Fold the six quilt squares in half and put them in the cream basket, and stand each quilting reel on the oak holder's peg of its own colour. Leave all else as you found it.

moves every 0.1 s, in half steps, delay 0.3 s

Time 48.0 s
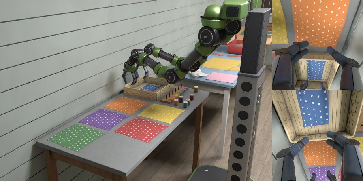C521 R508687826501600500585500448045t500468646i512530647m488530646e605652793 L485687788500600500415500552045t500532645i512469646m488470646e563652723

B500543501
B500533501
B500523500
B500512500
hold
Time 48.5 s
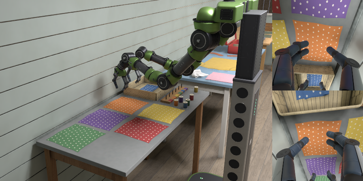C521 R494686802501600501586500448045t500468646i512530647m488530646e590652768 L472687765500600501414500552045t500532645i512469646m488470646e548652698

hold
hold
hold
hold
hold
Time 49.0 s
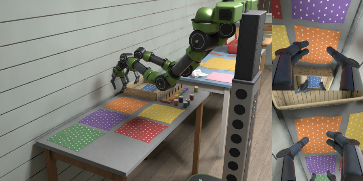C521 R492687798500600500586500448045t500468646i512530647m488530646e587652763 L469687760500600500414500552045t500532645i512469646m488470646e545652692

hold
hold
R503500499 L503500499
R504512500 L504512498
R507530500 L503530495
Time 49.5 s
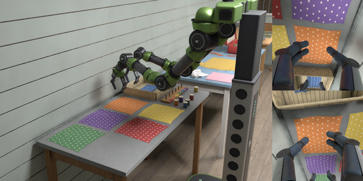C521 R492687798501600500586500448045t500468646i512530647m488530646e587652763 L469687760500600500414500552045t500532645i512469646m488470646e545652692

R512550500 L503550492
R513566501500502500500 L503566492500502500500
R515576503 L503576492
R513580501 L503580495
R512582500 L503580495
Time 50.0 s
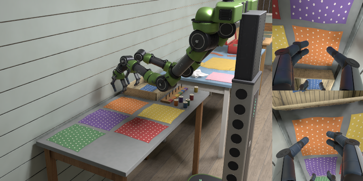C521 R492691798501600500586500448045t500468646i512530647m488530646e588653763 L469691760500600500414500552045t500532645i512469646m488470646e545653691

R509582501 L503580495500502500500
R507580500501502503500 L503580495
R504578500 L502578497
R504570498 L502570497
R503558499 L501558498
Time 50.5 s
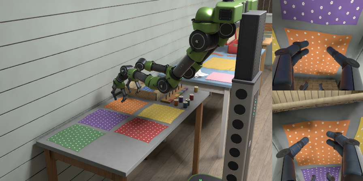C521 R495709799501600500585499447045t500468646i512530647m488530646e591656762 L469709759500600500415500553045t500532645i512469646m488470646e547655689

R503540499 L501540498
R503526499 L503526499
R501514498500500500500 L503514499
hold
Lm500499500
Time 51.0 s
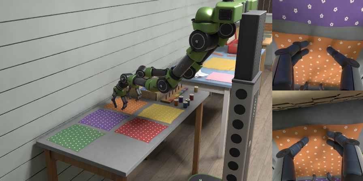C521 R495721799500600500585500447045t500468646i512530647m488530646e592656762 L469721759501600500415501553045t500532645i512469646m488470646e547655690

Lt500499500
Li500500501
hold
Rt500505500i500495500m500496501 Lt500495500i500504500m500504500
Li500505500
Rt500505500m500496500 Lt500495500m500505500
Rt500506500i500494500m500494500 Lt500495500m500504500
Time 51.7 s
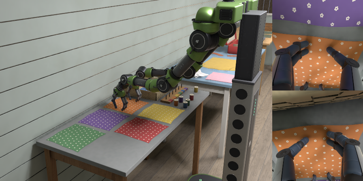C521 R495723799500600500585500447045t500468646i512531647m488530646e591656762 L469723759500600500415500553045t500532645i512469646m488470646e546654690

Rt500506500 L501502498t500496500i500505500m500504500
Rt500506500i500499500m500495500 Lt500496500i500500501m500504500
Rt500506500m500495500 Lt500496500i500500501m500504500
Rt500507500m500495500 Lt500496500i500500499m500504500
R504504498t500504499m500495500 Lt500496500i500501500m500504500
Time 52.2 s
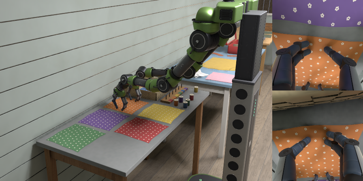C521 R495723799500600500585500447036t500474646i512530647m488524647e591656762 L470723758500600500415500553035t500525645i512471646m488475646e546654690

Rt500501499m500495500 Lt500496500i500501500m500504500
Ri500499500m500495500 Lt500496500i500500501m500504500
Ri500499500m500495500 Lt500495500m500504500
Rm500494500 Lt500495500m500504500
Rm500494500 Lt500495500m500504500
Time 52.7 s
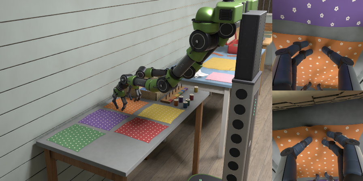C521 R495723799500600500585500447029t500477646i512530647m488517647e591656762 L469723759500600500415500553026t500519645i512470646m488482646e546654690

Rt500501500i500499500m500498499 Lt500495500m500504500
Rt500514495i500489497m500489495 Lt500495500m500504500
Rt500527488i500479494m500479490 Lt500495500i500499500m500504500
Rt500532482i500472490m500474486 Lt500495500m500504500
Rt500523487i500477492m500480490 Lt500495500m500504500
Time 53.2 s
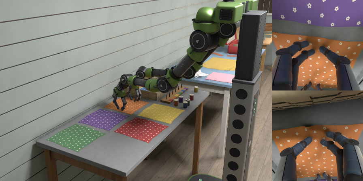C521 R495723799500600500585500447026t500478645i512529647m488514647e591656762 L470723759500600500415500553016t500512645i512470647m488487646e546654690

Ri500486495m500480490 Lt500495500m500505500
Rt500514493m500479490 Lt500495500m500505500
Rt500515492m500478489 Lt500496500m500506500
Rt500516492i500492497 Lt500498499i500501500m500502499
Rt500517491i500491497m500477488 Lt500486492i500512497m500512494
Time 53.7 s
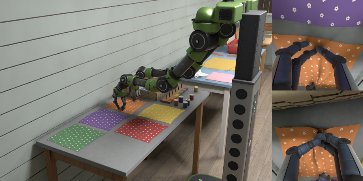C521 R495723799500600500585500447000t500499637i512505640m488503643e591656762 L470723759500600500415500553007t500505646i512470646m488491647e546654690

Rt500517490i500490496 Lt500474483i500523494m500522488
Rt500517489i500489495m500475486 Lt500469476i500528490m500527484
Rt500518489 Lt500475480i500521492
Ri500489494m500474485 Lt500478483i500516494m500525486
hold
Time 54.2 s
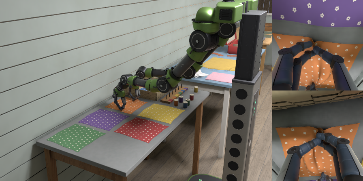C521 R495723799500600500585500447000t500500638i512505641m488503645e591656762 L470723758500600500415500553000t500497642i512479645m488494646e546654690

Ri500488494
Rt500518488
Lm500525485
L501498498
R503496499 L501492498
R503488499 L501486498
R503476499 L501474498
R503466499t500518489i500487494 L503466499
R503460499 L503460499
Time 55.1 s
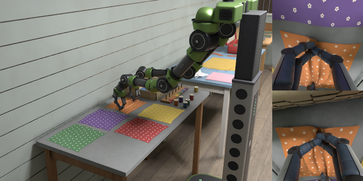C521 R495723798500600500585500447000t500501639i512505641m488502646e591656762 L470723758500600500415500553000t500493640i512485643m488496645e547654690

R503458499m500478487 L503458499
R503458499t500518488i500486493 L500458500
R501460498 L500460500
R501466498m500477486 L500464500
R501470498 L501470498
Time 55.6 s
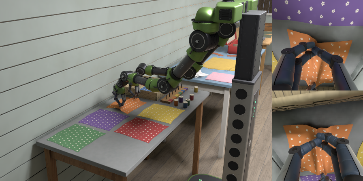C521 R495716799500600500585500447000t500502639i512505642m488498644e592656762 L470716758500600500415500553000t500493640i512485643m488496645e547655689

R503478499 L504478498t500478483
R503484499 L503484499
Ri500485493 L503490499
hold
R500496500t500519487
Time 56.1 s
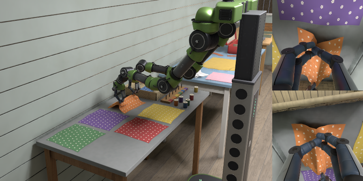C521 R495710799500600500585500447000t500502639i512505642m488497645e592656762 L470710758500600500415500553000t500493640i512485643m488496645e547655689

L501498498
hold
hold
hold
hold
R502498497
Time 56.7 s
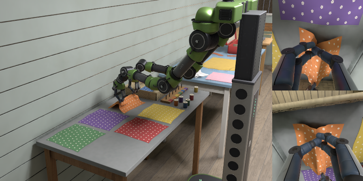C521 R495709799500600500585500447000t500502639i512505642m488497645e592656762 L470709759500600500415500553000t500493640i512485643m488496645e547655689

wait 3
R501484498 L501484498
R501468498 L501468498
R501446498 L501448498m500526485
R503434499 L501436498
R503426499 L501428498
R500426500 L501428498i500514494
